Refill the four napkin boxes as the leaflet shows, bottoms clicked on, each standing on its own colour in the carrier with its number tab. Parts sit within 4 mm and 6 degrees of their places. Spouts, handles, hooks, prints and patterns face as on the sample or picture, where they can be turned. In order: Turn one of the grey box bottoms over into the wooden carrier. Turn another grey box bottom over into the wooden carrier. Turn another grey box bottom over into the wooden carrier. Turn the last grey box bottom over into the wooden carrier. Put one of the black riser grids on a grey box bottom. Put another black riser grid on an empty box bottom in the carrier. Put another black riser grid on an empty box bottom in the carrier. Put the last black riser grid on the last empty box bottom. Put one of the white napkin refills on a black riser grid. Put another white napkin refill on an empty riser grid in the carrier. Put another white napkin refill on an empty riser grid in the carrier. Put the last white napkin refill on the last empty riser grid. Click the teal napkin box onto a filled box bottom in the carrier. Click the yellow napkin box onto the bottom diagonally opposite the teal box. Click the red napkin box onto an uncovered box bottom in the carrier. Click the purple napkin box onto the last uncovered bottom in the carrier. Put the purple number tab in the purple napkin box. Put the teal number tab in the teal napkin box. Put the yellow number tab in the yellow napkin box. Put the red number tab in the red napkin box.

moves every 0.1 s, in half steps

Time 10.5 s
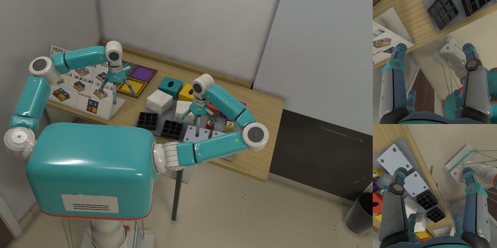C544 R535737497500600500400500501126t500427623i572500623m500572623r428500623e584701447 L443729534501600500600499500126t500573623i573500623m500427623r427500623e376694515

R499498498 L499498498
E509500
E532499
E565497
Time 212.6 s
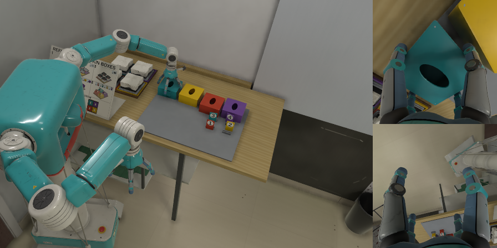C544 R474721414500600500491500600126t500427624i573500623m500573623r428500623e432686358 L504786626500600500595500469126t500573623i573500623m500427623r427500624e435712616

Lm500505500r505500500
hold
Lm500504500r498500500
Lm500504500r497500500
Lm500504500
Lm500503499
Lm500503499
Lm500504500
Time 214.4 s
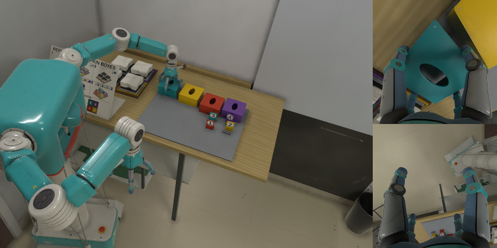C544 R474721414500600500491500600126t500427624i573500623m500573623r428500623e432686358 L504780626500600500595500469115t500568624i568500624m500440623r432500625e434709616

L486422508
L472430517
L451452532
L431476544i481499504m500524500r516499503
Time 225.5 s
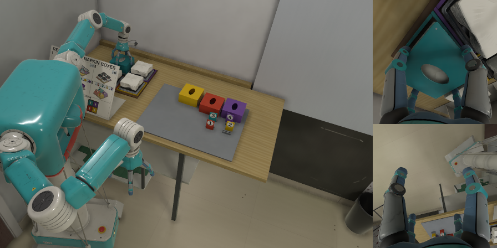C544 R474722413500600501491499600126t500427624i573500623m500573623r428500623e432686358 L424781679491599489594505468115t500569624i566500625m500441624r436500625e396695631

L495530502
L495520502
L495508502
L497496501
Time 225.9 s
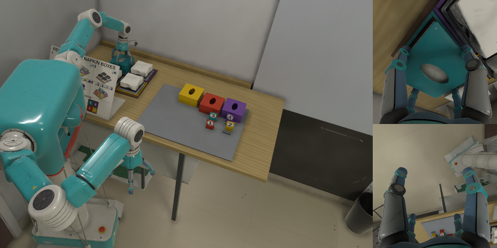C544 R474722414500600500491500600126t500427624i573500623m500573623r428500623e432686358 L424781679490599489594506467115t500569624i566500625m500441624r438500626e396694631

L497486501
L497482501
L498482499
hold
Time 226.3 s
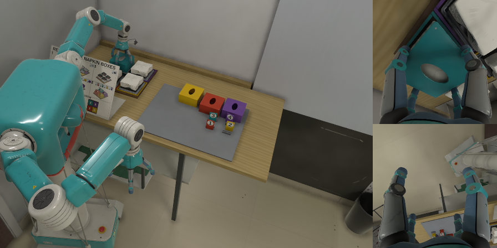C544 R474721414500600500491500600126t500427624i573500623m500573623r428500623e432686359 L424778678491599491594506467115t500569624i567500625m500441624r438500626e394691630

hold
hold
hold
L497498503497500497500
L495500507491498495500
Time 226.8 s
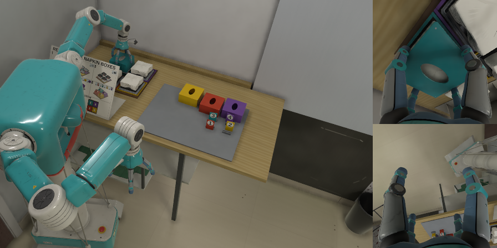C544 R474721414500600500491500600126t500427624i573500623m500573623r428500623e432686359 L424778679492599491594505467115t500569624i567500625m500441624r438500626e394691630

L495502507491498495500
L496504505495500496500i472500504m501529499r521500503
L497502501496500499500m501529499
L499500497m501530499
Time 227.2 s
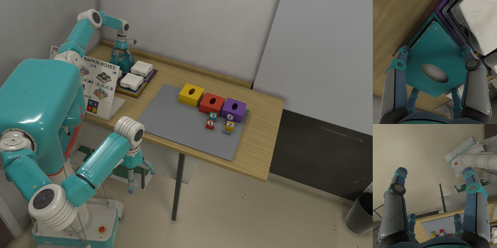C544 R474721414500600500491500600126t500427624i573500623m500573623r428500623e432686358 L424780680495599486595500468115t500569624i567500625m500441624r438500627e395694631

L502498494m502530499
L504496491m502530499
L504498491502500501500m502530499r521500502
L503500493504500501500i471500504m502530499
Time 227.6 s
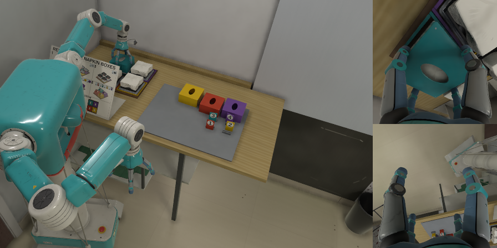C544 R474721414500600500491500600126t500427624i573500623m500573623r428500623e432686358 L424780678494599486595501468115t500569624i567500625m500441624r438500627e395693631

L503502493506500502500m502530499
L505502493507502503500t501482504m502530499
L501504498506502500500t501482504m502530499
L498506506504500500500t501482504m502530499
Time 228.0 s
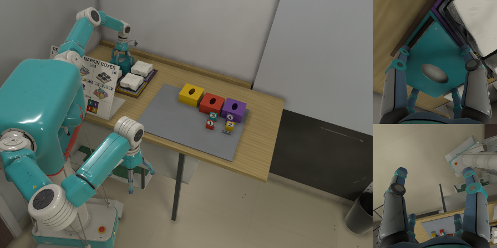C544 R474721414500600500491500600126t500427624i573500623m500573623r428500623e432686358 L425780678491599491594505467115t500569624i566500625m500441624r438500626e394692630

L496508509t501482504m503530499
L495514513t501481504m503530499
L494522510503502499500t501481504m503530499
L495528507t501481504m503530499
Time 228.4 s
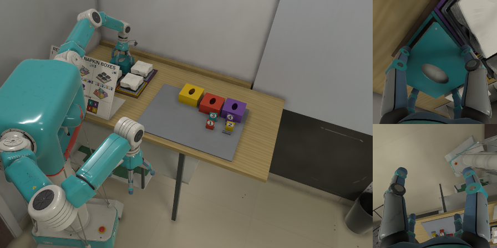C544 R474721414500600500491499600126t500427624i573500623m500573623r428500623e432686358 L424781679491599490594505468115t500569624i566500626m500441624r437500626e395694631

L496534505i473500503r524500503
L496540505
L496542505
hold
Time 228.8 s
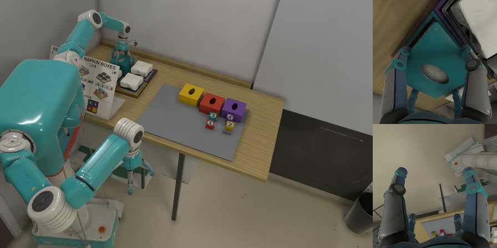C544 R474722413500600501491499600126t500427624i573500623m500573623r428500623e432686358 L424781679491599489595505468115t500569624i565500626m500441624r436500625e396695631

hold
hold
L497536503
L497530503
L497520503
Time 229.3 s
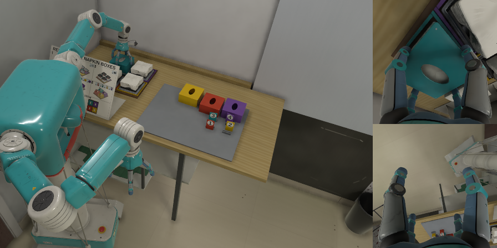C544 R474722413500600501491499600126t500427624i573500623m500573623r428500623e432686358 L424781679491599489594505468115t500569624i565500625m500441624r437500626e396695631

L497508503
L497496501
L497486501
L497482501
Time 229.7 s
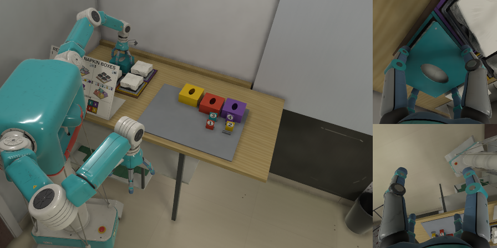C544 R474721414500600500491500600126t500427624i573500623m500573623r428500623e432686358 L424780679491599491594506467115t500569624i566500625m500441624r438500626e394692630

L500484500
L500490500503500499500
hold
hold
hold
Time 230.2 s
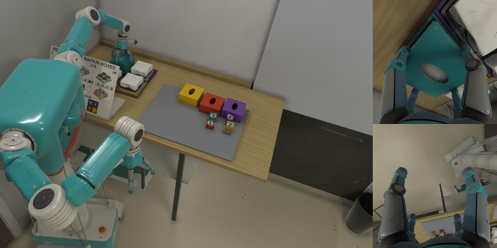C544 R474721414500600500491500600126t500427624i573500623m500573623r428500623e432686358 L424778679491599492594506467115t500569624i566500625m500441624r438500626e394691630

L497508501496500500500
L495518502493498502500i472500504m501529499r521500503
L494516498495498502500
L495504492m501530499
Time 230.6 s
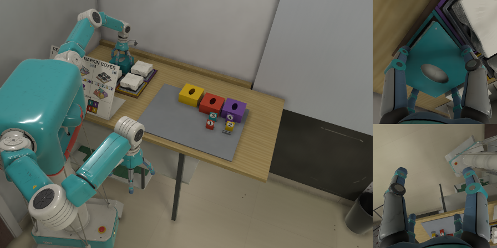C544 R474721414500600500491500600126t500427624i573500623m500573623r428500623e432686358 L424781679491599489594505468115t500569624i567500625m500441624r438500627e395694631

L494502487498500499500i471500504m501530499r521500502
L494502487m501530499
L493502484i470500504m502530499r520500502
L494504483m502530499
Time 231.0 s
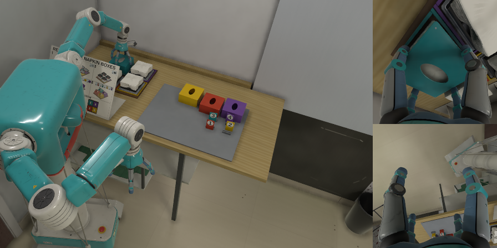C544 R474721414500600500491500600126t500427624i573500623m500573623r428500623e432686358 L423781678491599490594505467115t500569624i567500625m500441624r439500627e394692630

L493506484m502530499
L495510485m502530499
L494512483t501481504i470500504m502530499r519500502
L493514480t501481504m503530499
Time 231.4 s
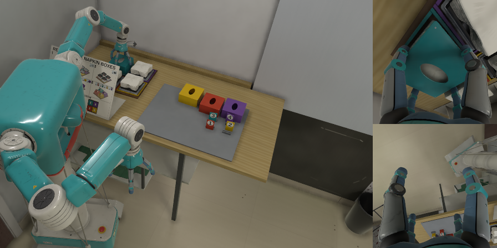C544 R474721414500600500491500600126t500427624i573500623m500573623r428500623e432686358 L423781677492599491595505468115t500569624i568500625m500441624r439500627e393691630

Lt501481504i469500504m503530499
Lt501481504i470500504m503530499
L495514485t500482504i472500504r522500502
hold
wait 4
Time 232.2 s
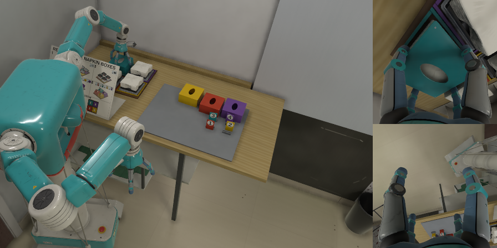C544 R474721414500600500491500600126t500427624i573500623m500573623r428500623e432686358 L423781676492599491595505468115t500569624i568500625m500441624r440500627e393690630

L495516490497502501500
L496518494
L497522497497500501500
L498528499500500500500
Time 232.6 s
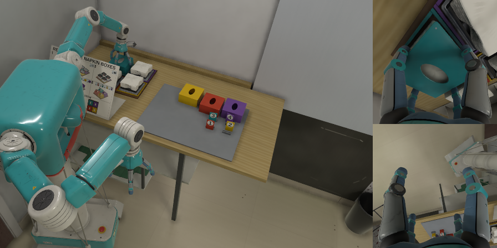C544 R474721414500600501491499600126t500427624i573500623m500573623r428500623e432686358 L423782677492599491595505468115t500569624i567500625m500441624r438500627e393691630

L499532502
L499536502
L499538502
hold
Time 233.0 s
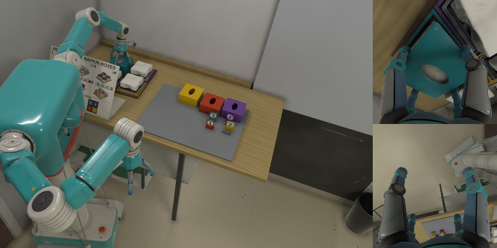C544 R474722413500600501491499600126t500427624i573500623m500573623r428500623e432686358 L423782677492599491595505468115t500569624i566500625m500441624r438500626e394692631

L498538499
hold
hold
hold
Lt500476504i465500503m500537497r532500502
Lt500474504i463500503m500539496r534500501
Li462500503
Lr534500501
hold
L498536499
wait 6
L498530499
L498522499
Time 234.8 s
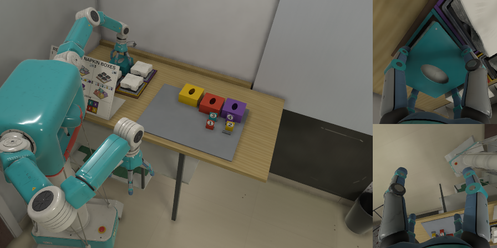C544 R474722413500600501491499600126t500427624i573500623m500573623r428500623e432686358 L423782677492599491595505468114t500568624i566500625m500441624r438500626e394692631

L498508499
L498496499
L500488500
L498484499
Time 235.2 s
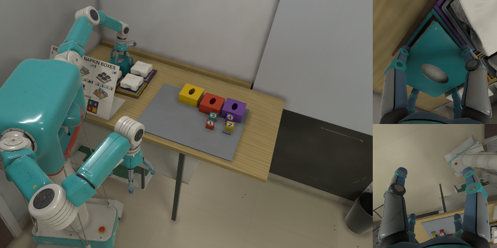C544 R474721414500600500491500600126t500427624i573500623m500573623r428500623e432686358 L423781677491599491595505468114t500568624i566500625m500441624r439500626e393690630

L498486499
hold
hold
L501498503
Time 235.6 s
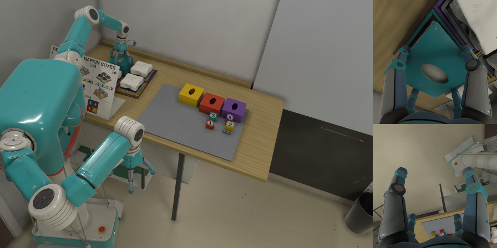C544 R474721414500600500491500600126t500427624i573500623m500573623r428500623e432686359 L423780677492599491595505468114t500568624i566500625m500441624r439500626e392690630

L503500503499500502500
L503504503
L503506503
L499506502
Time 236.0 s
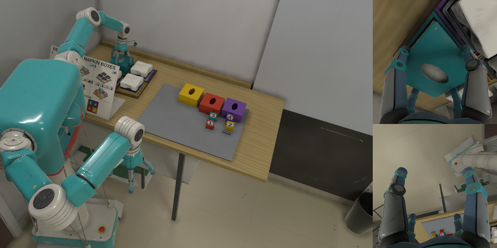C544 R474721414500600500491500600126t500427624i573500623m500573623r428500623e432686359 L424781678491599491595506468114t500568624i566500625m500441624r439500626e394692630

L498508499
L500512500
L499520502497500501500
L499528502
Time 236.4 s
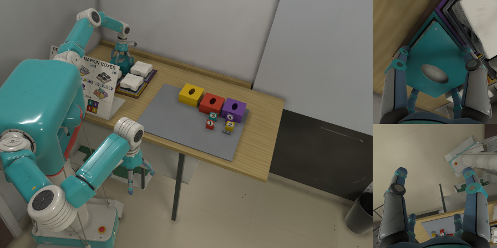C544 R474721413500600501491499600126t500427624i573500623m500573623r428500623e432686358 L424782678491599490595506468114t500568624i566500625m500441624r438500626e395693631

L500534500
L500538500497500503500
L500542500
hold
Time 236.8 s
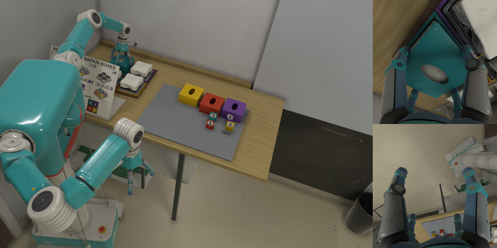C544 R473722413500600501491499600126t500427624i573500623m500573623r428500623e432686358 L424782678490599490595506468114t500568624i566500625m500441624r438500626e396695631

hold
L500542500
hold
L500542500499500502500
hold
L498536499
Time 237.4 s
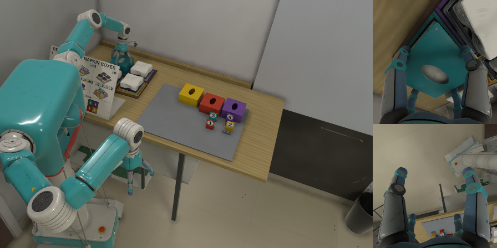C544 R474722413500600501491499600126t500427624i573500623m500573623r428500623e432686358 L424782678490599490595506468114t500568624i566500625m500441624r438500626e396695631

L498520499500500500500
L496504500501500498500
L496496500
L497494501
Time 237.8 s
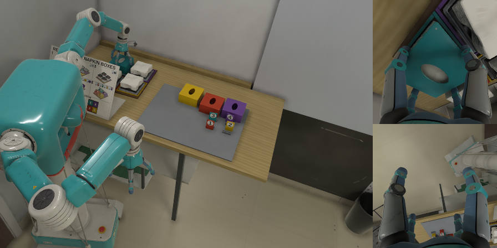C544 R474721414500600500491500600126t500427624i573500623m500573623r428500623e432686358 L424782678491599490595506468114t500568624i566500625m500441624r439500626e394692631

L498494499
hold
L500494500
hold
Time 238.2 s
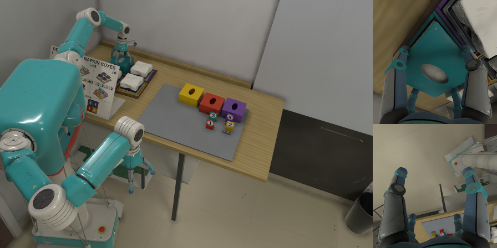C544 R474721414500600500491500600126t500427624i573500623m500573623r428500623e432686359 L423781678491599490595506468114t500568624i566500625m500441624r439500626e394692631

L500498500t500481504i471500504m500530499r525500502
Lt500494502i490500503m500510501r508500502
L498496499t500501500i501500500m500499500r499500500
Lt500502500m500498500r499500500
Lt500502500m500497500
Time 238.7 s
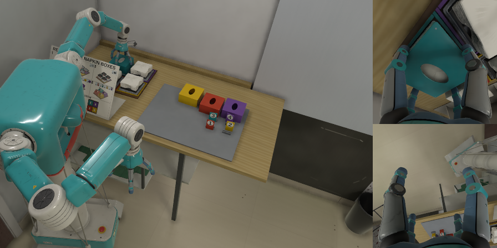C544 R474721414500600500491500600126t500427624i573500623m500573623r428500623e432686358 L424781678491599490595505468120t500572624i569500625m500438624r437500626e394692631

hold
hold
Li498500501
Lr500500501
Li497500501
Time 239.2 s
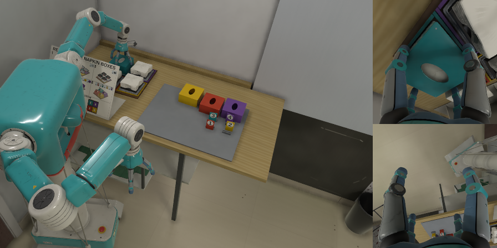C544 R474721414500600500491500600126t500427624i573500623m500573623r428500623e432686358 L424781678491599490595506468123t500572624i568500625m500437624r436500627e394692631

L498494499r501500501
L500486500
L503478497500504500500
L518470488501512498500i498500501
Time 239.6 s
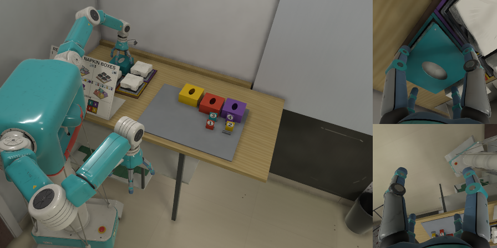C544 R474721414500600500491500600126t500427624i573500623m500573623r428500623e432686358 L424778677491599491594505466122t500572624i567500625m500437624r437500627e393691630

L538468474501522498500
L561478459503534499500
L575488450503544497500i501500499m500495500r497500499
L584496443501550496500i505500498m500492500r494500498
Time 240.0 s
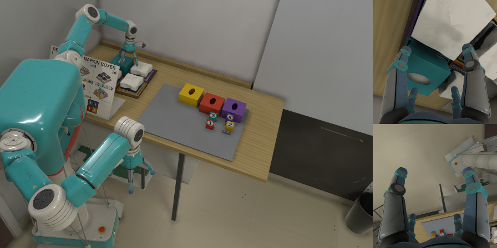C544 R474721414500600500491500600126t500427624i573500623m500573623r428500623e432686358 L439774668491599495581505441125t500572624i566500626m500434624r436500627e394688630

L587498442501552496500i506500498m500492500r493500497
L589498442502552494500t500500499i505500498m500496499r494500497
L589498442500552496500r496500497
L587498442500552496500t500501499i502500499r497500498
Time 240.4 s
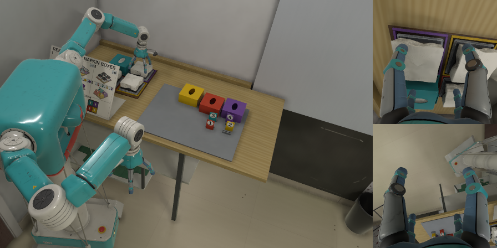C544 R474721414500600500491500600126t500427624i573500623m500573623r428500623e432686358 L459774655492600499551503414126t500572623i572500624m500428623r430500624e400692630

L587498442500552496500m500499500
L587498442500552496500r498500500
L587498442498550495500e559524486
L587498442498550495500
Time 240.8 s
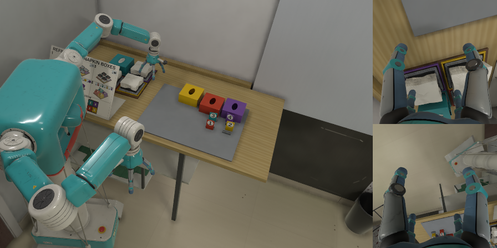C544 R474721414500600500491500600126t500427624i573500623m500573623r428500623e432686358 L478774642496600501514501401126t500573623i572500623m500427623r427500623e411698628

L587498442498552495500
L581498446498550495500
L575498450500544496500
L558498462499534497500
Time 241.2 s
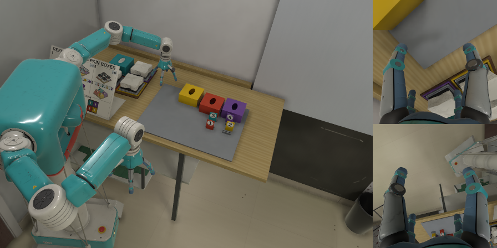C544 R474721414500600500491500600126t500427624i573500623m500573623r428500623e432686358 L496775630499600501478500402126t500573623i572500623m500427623r427500623e425704622

L537496476499522497500
L515496489499510497500
L501498496
L498498499500500500500
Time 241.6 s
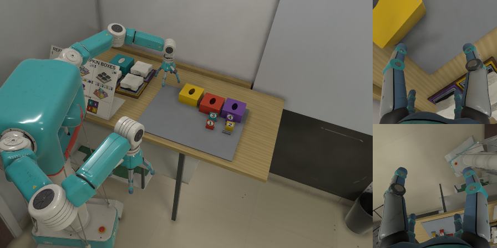C544 R474721414500600500491500600126t500427624i573500623m500573623r428500623e432686358 L500775628500600500471500404126t500573623i572500623m500427623r427500623e429706620

hold
B501500499
B510500493
B525499483
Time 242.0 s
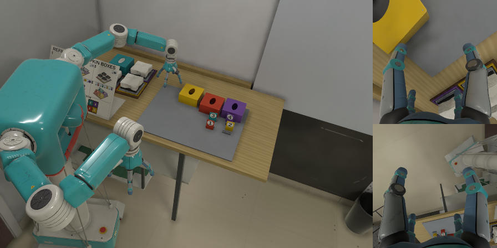C544 R474721412500600500493500600126t500427624i573500623m500573623r428500623e432686358 L506774625500600500469500405126t500573623i572500623m500427623r427500623e433706619

B537499478
B543500479
B540500478
B529499487
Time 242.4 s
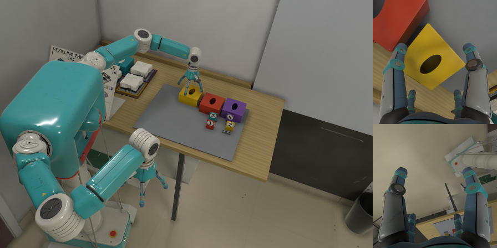C544 R487722402499600500502500600126t500427624i573500623m500573623r428500623e438686352 L537775611499600500460500408126t500573623i572500623m500427623r427500623e463706612

B513498501
hold
hold
hold
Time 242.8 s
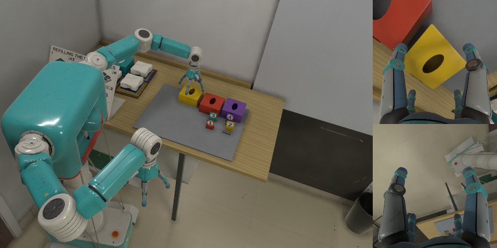C544 R488721402500600500501500600126t500427624i573500623m500573623r428500623e441686351 L536774613500600500462500408126t500573623i572500623m500427623r427500623e465706611

hold
hold
hold
hold
